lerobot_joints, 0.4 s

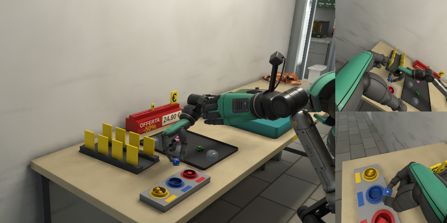R joints 74 45 -62 88 79 -52 38, 622 -102 945, -9 52 -85, 99 16 -1, 8, tips 15 29 125, 16 61 125, 7 44 71, -10 41 63, -22 39 57. L joints 59 36 -13 110 83 -77 65, 512 88 1190, -13 -89 -43, -99 11 5, 96, tips 15 12 123, 21 -106 124, 4 -106 125, -13 -107 122, -28 -104 102. Torso joints 223. Base. Camera 748 994 1480, -8 -94 -32, -100 7 5
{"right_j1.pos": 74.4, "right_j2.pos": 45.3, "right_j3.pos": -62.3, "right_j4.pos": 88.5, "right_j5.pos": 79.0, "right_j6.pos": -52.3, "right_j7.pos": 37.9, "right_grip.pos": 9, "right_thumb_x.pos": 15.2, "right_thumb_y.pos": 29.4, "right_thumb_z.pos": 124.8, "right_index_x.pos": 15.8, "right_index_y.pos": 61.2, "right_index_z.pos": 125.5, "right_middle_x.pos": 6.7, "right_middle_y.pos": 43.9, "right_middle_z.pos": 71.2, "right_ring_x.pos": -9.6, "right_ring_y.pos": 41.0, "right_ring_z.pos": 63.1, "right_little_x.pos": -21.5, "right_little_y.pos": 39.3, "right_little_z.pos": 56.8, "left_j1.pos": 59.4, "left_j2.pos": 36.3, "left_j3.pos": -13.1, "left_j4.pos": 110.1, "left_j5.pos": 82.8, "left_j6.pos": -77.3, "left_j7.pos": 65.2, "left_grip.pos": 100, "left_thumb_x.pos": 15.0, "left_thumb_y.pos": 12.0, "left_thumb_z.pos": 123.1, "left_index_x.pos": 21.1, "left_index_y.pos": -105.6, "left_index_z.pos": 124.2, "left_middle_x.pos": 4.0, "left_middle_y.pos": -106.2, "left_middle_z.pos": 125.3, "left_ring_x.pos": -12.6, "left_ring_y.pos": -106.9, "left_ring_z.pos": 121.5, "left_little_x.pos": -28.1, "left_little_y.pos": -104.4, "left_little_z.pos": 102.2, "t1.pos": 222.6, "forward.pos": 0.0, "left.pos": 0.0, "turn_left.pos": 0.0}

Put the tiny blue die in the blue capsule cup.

{"right_j1.pos": 74.7, "right_j2.pos": 44.0, "right_j3.pos": -62.5, "right_j4.pos": 87.5, "right_j5.pos": 78.2, "right_j6.pos": -52.1, "right_j7.pos": 38.3, "right_grip.pos": 0, "right_thumb_x.pos": 15.7, "right_thumb_y.pos": 33.1, "right_thumb_z.pos": 124.0, "right_index_x.pos": 16.2, "right_index_y.pos": 58.0, "right_index_z.pos": 124.6, "right_middle_x.pos": 6.6, "right_middle_y.pos": 43.9, "right_middle_z.pos": 71.0, "right_ring_x.pos": -9.7, "right_ring_y.pos": 41.0, "right_ring_z.pos": 63.9, "right_little_x.pos": -21.2, "right_little_y.pos": 39.3, "right_little_z.pos": 57.5, "left_j1.pos": 59.4, "left_j2.pos": 36.3, "left_j3.pos": -13.1, "left_j4.pos": 110.1, "left_j5.pos": 82.8, "left_j6.pos": -77.3, "left_j7.pos": 65.2, "left_grip.pos": 100, "left_thumb_x.pos": 15.0, "left_thumb_y.pos": 12.0, "left_thumb_z.pos": 123.1, "left_index_x.pos": 21.1, "left_index_y.pos": -105.6, "left_index_z.pos": 124.2, "left_middle_x.pos": 4.0, "left_middle_y.pos": -106.2, "left_middle_z.pos": 125.3, "left_ring_x.pos": -12.6, "left_ring_y.pos": -106.9, "left_ring_z.pos": 121.5, "left_little_x.pos": -28.1, "left_little_y.pos": -104.4, "left_little_z.pos": 102.2, "t1.pos": 222.6, "forward.pos": -0.1, "left.pos": 0.0, "turn_left.pos": 0.0}
